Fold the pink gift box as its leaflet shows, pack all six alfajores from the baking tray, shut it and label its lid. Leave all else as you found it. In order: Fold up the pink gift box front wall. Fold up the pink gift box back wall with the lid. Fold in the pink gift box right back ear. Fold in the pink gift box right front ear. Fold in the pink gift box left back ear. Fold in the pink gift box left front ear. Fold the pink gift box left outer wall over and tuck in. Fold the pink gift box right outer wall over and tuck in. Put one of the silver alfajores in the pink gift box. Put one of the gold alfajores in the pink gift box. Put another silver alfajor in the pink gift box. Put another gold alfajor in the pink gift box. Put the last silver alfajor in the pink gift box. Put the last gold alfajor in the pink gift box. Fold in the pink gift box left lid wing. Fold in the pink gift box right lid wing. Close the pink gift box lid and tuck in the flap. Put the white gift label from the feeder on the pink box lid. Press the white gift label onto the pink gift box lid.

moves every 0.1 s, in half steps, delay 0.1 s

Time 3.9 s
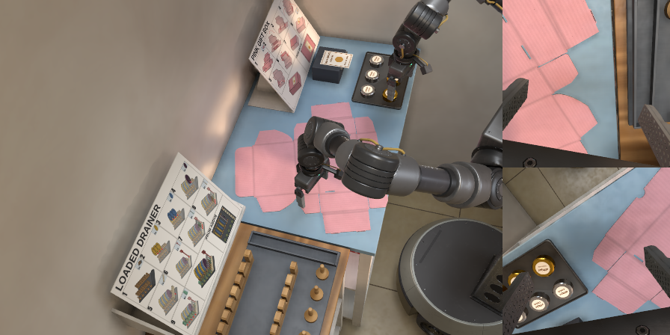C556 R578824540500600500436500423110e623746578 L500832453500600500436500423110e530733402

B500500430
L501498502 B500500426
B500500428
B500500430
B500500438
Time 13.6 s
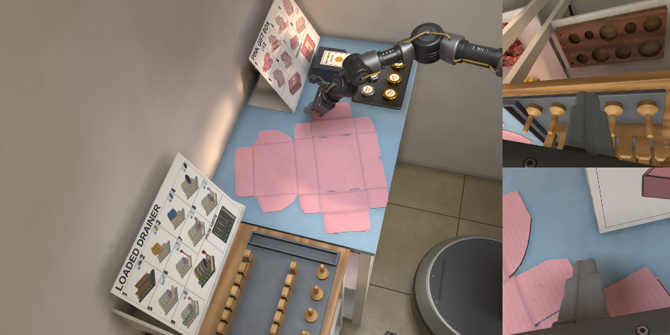C556 R499871560439577520531500595000e599800561 L525855342475587542426510434000e599788292

L457550621523514498500e425608545
L450538640519518499500e412594564
L452528651515522500500e402576581
L453518663508526500500e393558599
L454506666501528504500e392536611
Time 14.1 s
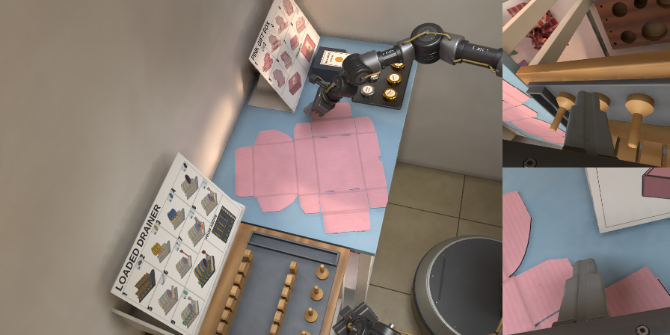C556 R499871560439577520531500595000e599800561 L514865372483579559417521448000e581808305

L458492669496532507500e393512622
L465480664491534512500e400490628
L473470656484534516500e409468632
L478464662480538522500e418452640
L490470646474540522500e432442640
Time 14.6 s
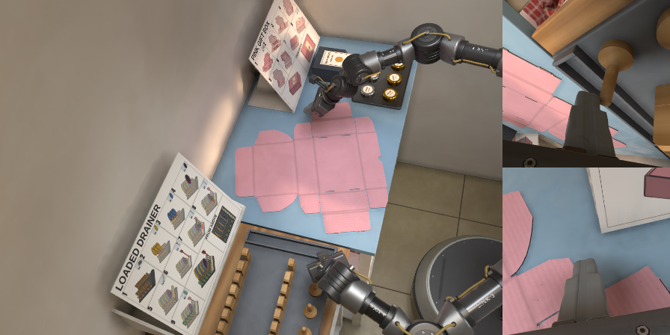C556 R499870560439576520531500595000e599800561 L503862417495583556404511475000e550807343

L504476625468544527500e448436635
L517486605464548530500e463432633
L524500584459552533500e476432628
R500498498 L527510566456554534500e486442620
L525516549454554534500e497448611
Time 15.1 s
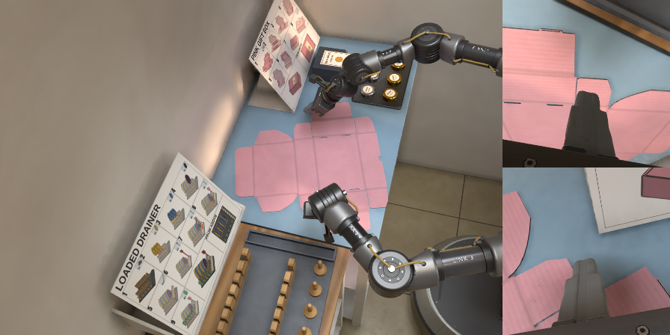C556 R499871560439577520531500595000e599800561 L505859446492595530403485519000e540791376

L520518536455552532500e505448602
R502500500 L513514524455550530500e512452602
L505506514456546528500e517456589
L498496508460542529500e519460581
L491492502462538528500e521464571
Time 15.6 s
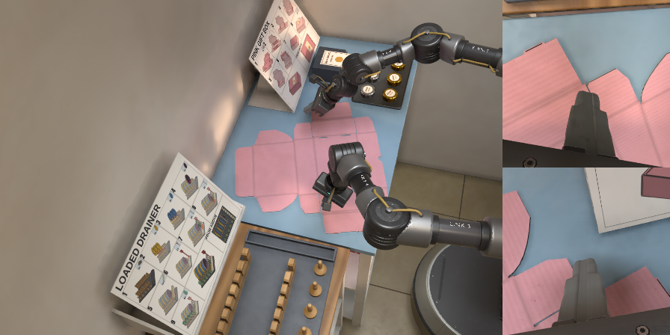C556 R499871560439577520531500595000e599800561 L508862453475597502424479562000e542781396

L487486501463536526500e523466564
L485482500466532522500e524468560
L486480499470526521500e522474551
L484478498472522520500e522478545
L486480499477518517500e519482538
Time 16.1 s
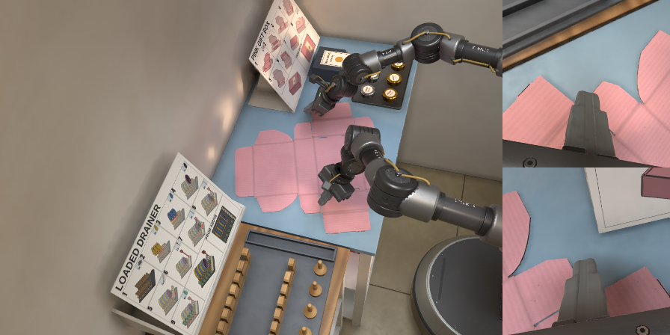C556 R499871560439577520531500595000e599800561 L505858454451585482453491588000e548772415

L486480499482514514500e516486529
L490484500485512511500e513488522
L494488500490508508500e510492517
L496492499495504505500e506494510
L498496500498502501500
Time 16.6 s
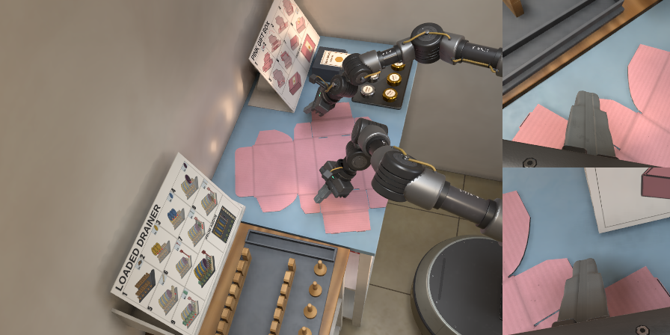C556 R499871560439577520531500595000e599800561 L502854453440577477463499593000e551769420

hold
hold
hold
L502534500e501518511
L502568500e501542521
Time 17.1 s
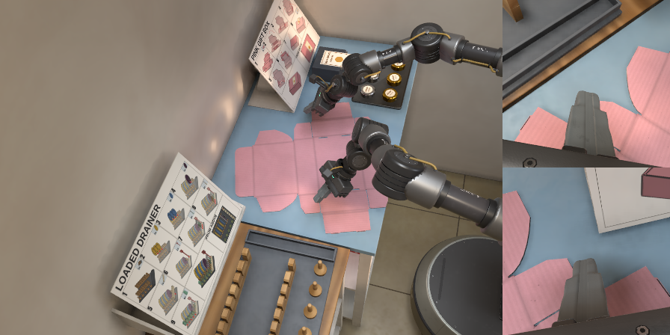C556 R499871560439577520531500595000e600800561 L502854454440577477464500593000e551769420

L502588500
R498504500 L500586502
R500524500500502500500 L500576502
R502542500 L500562500
R503546503 L500548498
